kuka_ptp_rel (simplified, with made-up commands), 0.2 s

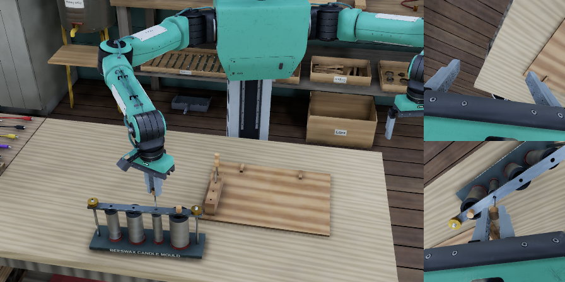R joints 100 39 -103 60 100 -89 54, 744 -384 994, -1 0 -100, -57 -82 0, 15. L joints 101 54 -92 91 97 -97 37, 622 356 1048, 0 0 -100, 0 -100 0, 110. Torso joints 599. Camera 1808 -307 1923, -81 6 -59, 8 100 -1

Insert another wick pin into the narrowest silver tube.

R: PTP_REL {A1 -2.31, A2 0.21, A3 0.24, A4 0.41, A5 -0.96, A6 2.04, A7 0.28}
R: GRIP(0.0)
L: PTP_REL {A1 0.00, A2 0.05, A3 0.00, A4 0.05, A5 0.00, A6 0.02, A7 0.00}
